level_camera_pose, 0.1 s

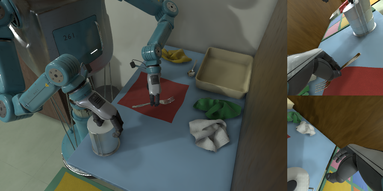R -112 550 424, 0 100 0, 87 0 -49, 49, tips 15 15 124, 21 79 125, 4 79 125. L 40 718 694, 0 100 0, -21 0 98, 2, tips 16 -37 124, 21 -53 126, 5 -53 125. Base. Camera 1582, 0 70 72, 100 0 0
R472637356500600500587500451049t500500500i500500500m500500500 L510679424500600500479500598002t500500500i500500500m500500500 B500500500

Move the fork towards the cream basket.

Rt501500500 L513679427500600500466500594000t502481493i499514494m500506497
